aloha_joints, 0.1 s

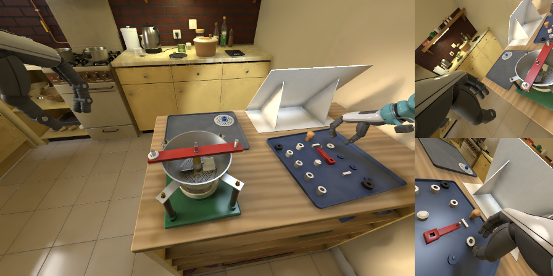R joints 105 60 -103 52 125 -57 -49, 612 -494 920, 0 0 -100, 86 51 0, 30, tips 15 24 124, 24 69 125, 7 69 125. L joints 134 67 -73 130 101 -97 58, 382 244 1163, 0 -1 -100, -99 14 0, 35, tips 15 -22 124, 24 -72 125, 6 -72 125. Torso joints 239. Base. Camera 180 3 1299, 74 2 -67, 3 -100 0
[2.346, 1.168, -1.272, 2.277, 1.754, -1.694, 1.021, 0.37, 0.015, -0.022, 0.124, 0.024, -0.072, 0.125, 0.006, -0.072, 0.125, 1.828, 1.051, -1.803, 0.905, 2.179, -0.990, -0.855, 0.31, 0.015, 0.024, 0.124, 0.024, 0.069, 0.125, 0.007, 0.069, 0.125, 0.239, 0.000, 0.000, 0.000]

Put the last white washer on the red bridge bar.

[2.346, 1.168, -1.272, 2.277, 1.754, -1.694, 1.021, 0.37, 0.015, -0.022, 0.124, 0.024, -0.072, 0.125, 0.006, -0.073, 0.125, 1.811, 1.050, -1.802, 0.922, 2.176, -0.965, -0.845, 0.31, 0.016, 0.024, 0.125, 0.024, 0.070, 0.125, 0.007, 0.069, 0.125, 0.239, 0.000, 0.000, 0.000]
